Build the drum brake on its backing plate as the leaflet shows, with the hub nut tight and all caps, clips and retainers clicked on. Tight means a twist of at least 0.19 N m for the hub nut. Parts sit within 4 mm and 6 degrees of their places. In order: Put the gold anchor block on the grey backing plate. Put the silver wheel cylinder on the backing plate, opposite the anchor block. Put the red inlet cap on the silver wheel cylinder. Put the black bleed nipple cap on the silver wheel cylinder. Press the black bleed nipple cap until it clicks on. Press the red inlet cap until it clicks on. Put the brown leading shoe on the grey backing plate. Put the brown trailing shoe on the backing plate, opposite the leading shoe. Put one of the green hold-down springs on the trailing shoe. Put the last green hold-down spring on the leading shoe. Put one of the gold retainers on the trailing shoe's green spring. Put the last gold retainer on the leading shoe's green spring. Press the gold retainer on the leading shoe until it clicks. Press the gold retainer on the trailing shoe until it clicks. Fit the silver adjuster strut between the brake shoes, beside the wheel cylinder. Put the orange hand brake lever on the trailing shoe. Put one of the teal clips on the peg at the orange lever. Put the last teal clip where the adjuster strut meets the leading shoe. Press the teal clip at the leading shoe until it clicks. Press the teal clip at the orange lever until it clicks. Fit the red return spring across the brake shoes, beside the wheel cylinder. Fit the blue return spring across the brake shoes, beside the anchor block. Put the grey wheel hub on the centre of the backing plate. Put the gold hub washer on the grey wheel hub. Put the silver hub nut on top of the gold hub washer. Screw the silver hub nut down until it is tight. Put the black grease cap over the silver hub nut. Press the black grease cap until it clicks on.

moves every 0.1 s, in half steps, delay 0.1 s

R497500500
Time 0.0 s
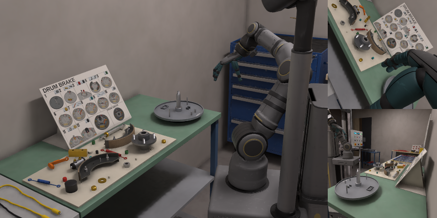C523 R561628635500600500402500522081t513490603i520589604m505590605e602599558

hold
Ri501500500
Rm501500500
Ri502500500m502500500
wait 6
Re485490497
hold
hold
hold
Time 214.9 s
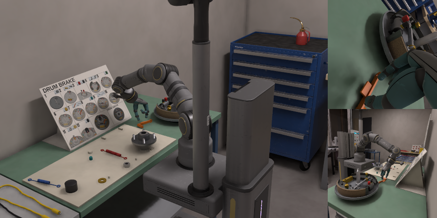C523 R468696702508599489579500561020t513516605i513562606m505537562e498622638

hold
R501514502
R502526503
R502532503
R501528502
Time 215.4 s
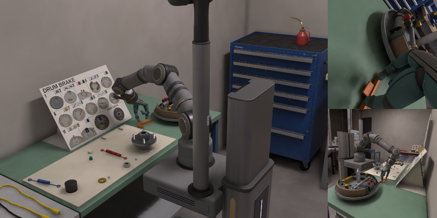C523 R468698702508599489579500561020t513516605i513562606m505537562e498623638

R500524500
R500520500
hold
hold
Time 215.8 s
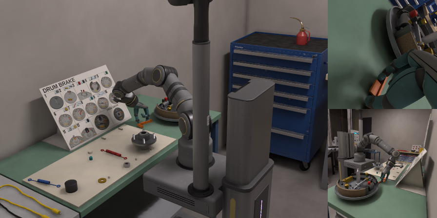C523 R468702702508599489579500561020t513516605i513562606m505537562e497625639

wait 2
Rt500506500i500494500
hold
Rt500506500i500493500
Rt500505500i500493500
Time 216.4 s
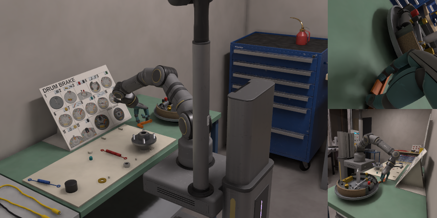C523 R468702702508599489579500561015t513520605i513559606m505537562e497625639

Rt500505500i500493500
R500502500t500502499i500495498
Rt500506498i501492497m500500498
Rt501508497i502491496m500500497
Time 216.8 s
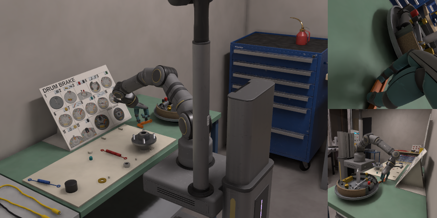C523 R468702702508599489579500561011t513522605i512555606m505537562e497625639

Rt501510498
Ri501491498m500500497
Rm500500497
hold
R500500500
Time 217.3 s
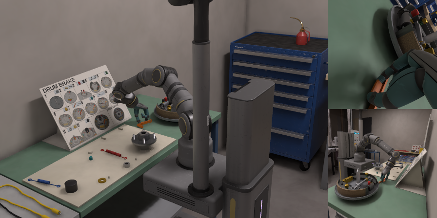C523 R468702702508599489579500561011t513522605i513554605m506537558e497625639

Rt500509498m500500497
hold
R500498500500498500500
R502496499500494500500m500500498
R502494496500484500500
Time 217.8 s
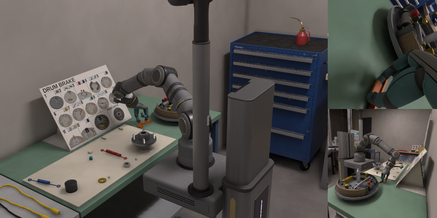C523 R468702702508599489579500561011t513522605i513554605m506537555e497625639

R504492495500470500500
R504492492500458500500
R506494491500450500500
R504496489500446500500e535452483
